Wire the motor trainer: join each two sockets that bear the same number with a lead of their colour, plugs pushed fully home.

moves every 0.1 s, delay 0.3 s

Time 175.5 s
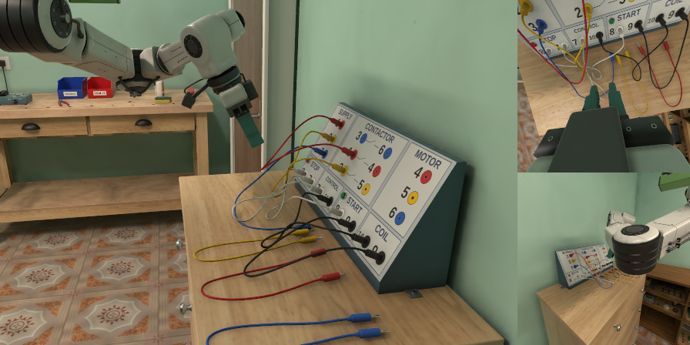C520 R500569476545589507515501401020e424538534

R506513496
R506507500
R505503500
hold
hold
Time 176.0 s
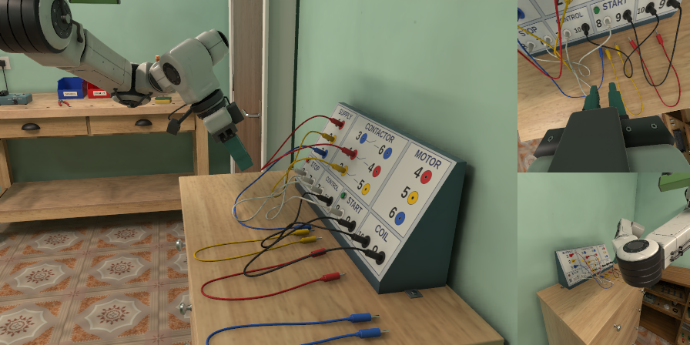C520 R498578469549587507514500401020e422546530

hold
R510508502500500500497
R522517504
R532525505
R538531506
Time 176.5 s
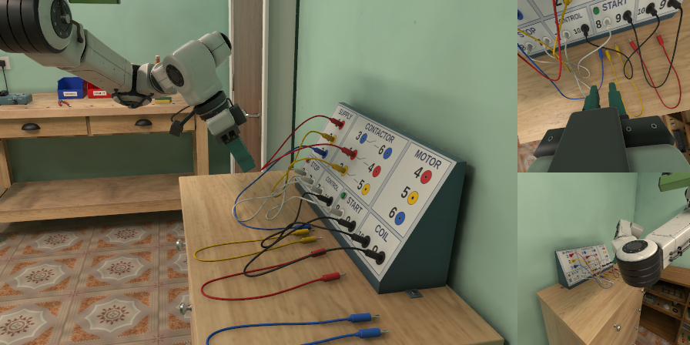C520 R500579469549587507514500401020e423547530

R538538506e512511490
R534541505e511512489
R530544504e509516487
R527544503e508517487
R520535502e507512489
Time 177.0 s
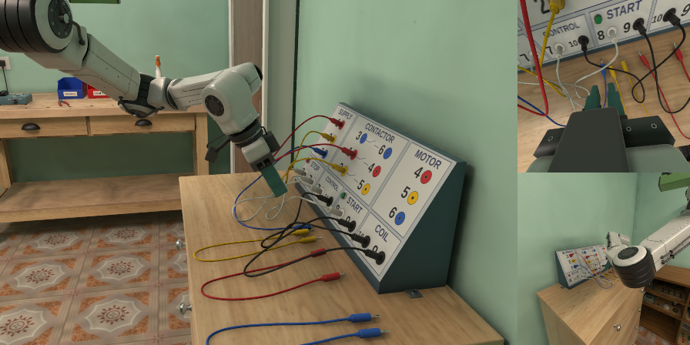C520 R517595472549587507514500401017e428551526

R513522502
R507512501
R504507500
R502503500
hold
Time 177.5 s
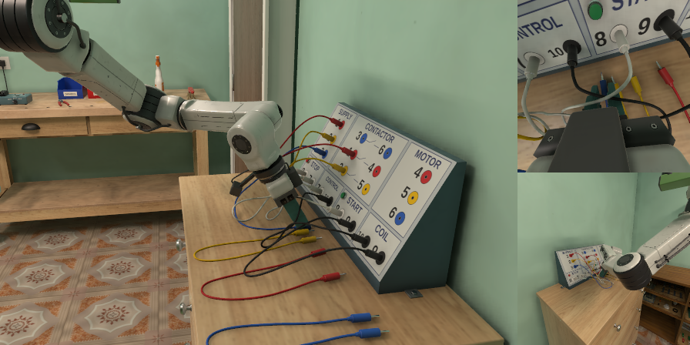C520 R528613474549587507514500401017e433558520

hold
R500499500500500500483
hold
hold
hold
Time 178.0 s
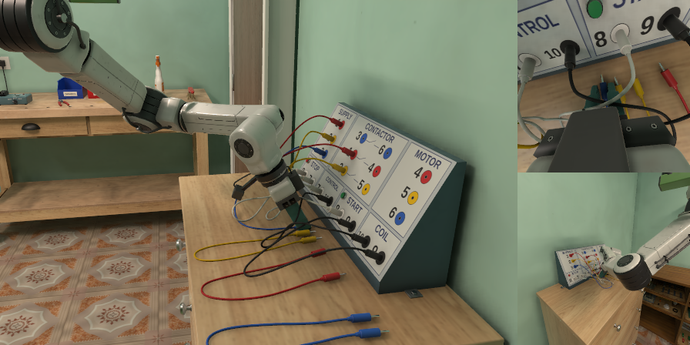C520 R529614474549587507514500401017e433559519

hold
hold
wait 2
R493490498
R486478497500500501500
R480465495499499504500
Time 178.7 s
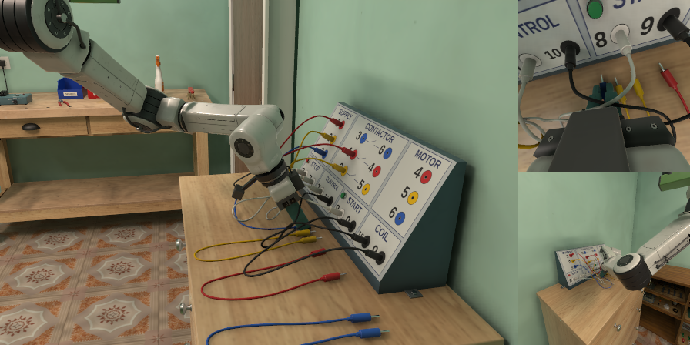C520 R529614474549587507514500401011e433559519

R476457493499499506500e506480511
R478451493499499508500e512475512
R483448495499499509500e518473509
R490446497499499509500e523471506
R497445500499498509500e527468504
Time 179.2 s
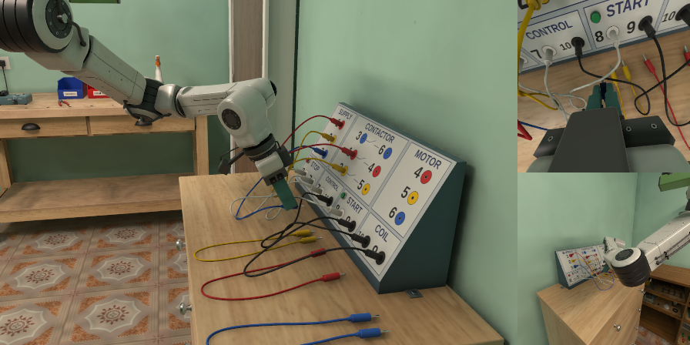C520 R520598471544590507515500401011e433554523

R504445503498498510500e529466501
R510447505498499510500e529456501
R519453510498499510500e528449500
R528460515499498510500e526447498
R537471519498498509500e526454492
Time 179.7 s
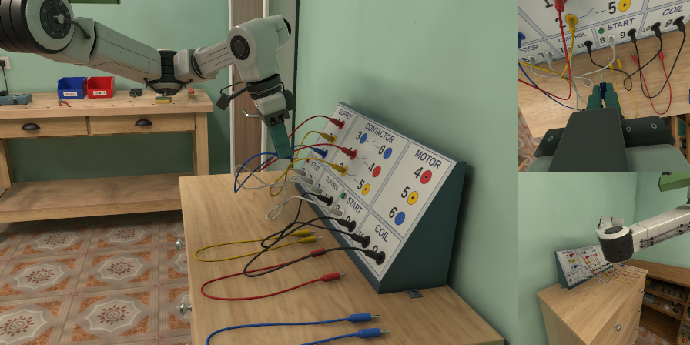C520 R518567471526596505518500402011e448532527

R544481522498499508500e525470487
R547490524499499507500e526482482
R545499524499499506500e527488479
R536514519500499504500
R525527513500499502500
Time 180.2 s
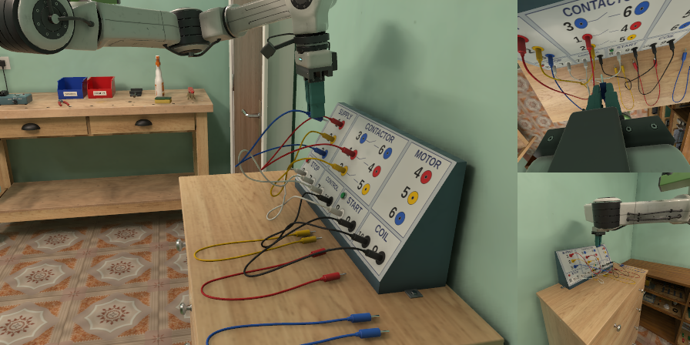C520 R535553481510599501520499402011e460514524

R516526507
R510517504
R507509502501500500500
R505505500
R503502500
